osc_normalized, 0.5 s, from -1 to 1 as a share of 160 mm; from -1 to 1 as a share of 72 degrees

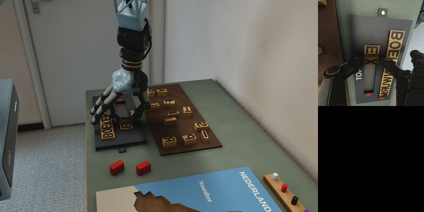R 476 261 41, -14 2 -99, -98 14 14, 36, tips 0 -31 175, 30 106 170, 0 29 178, -30 107 170. Camera 285 -516 536, 32 81 -50, 93 -37 1

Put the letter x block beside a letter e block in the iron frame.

[-0.026, -0.022, -0.031, -0.013, -0.086, 0.000, 0.72, 0.000, 0.000, 0.000, 0.000, 0.000, 0.000, 0.000, 0.000, 0.000, 0.000, 0.000, 0.000]
